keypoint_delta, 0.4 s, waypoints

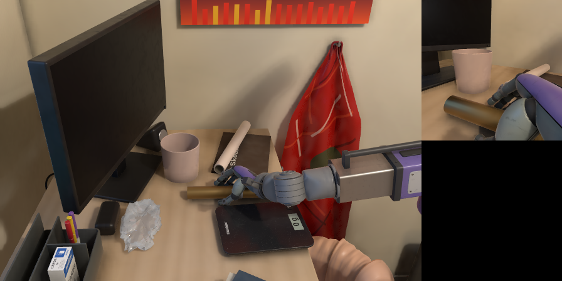R 28 672 866, -67 73 12, -11 -25 96, 50, tips 15 16 122, 21 80 123, 4 81 123, -12 81 120, -28 82 106. Camera 699, 0 51 86, 100 0 0

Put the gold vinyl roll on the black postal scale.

R529455504499501498499498507t500498500i500500500m500500500r500500500l500500500
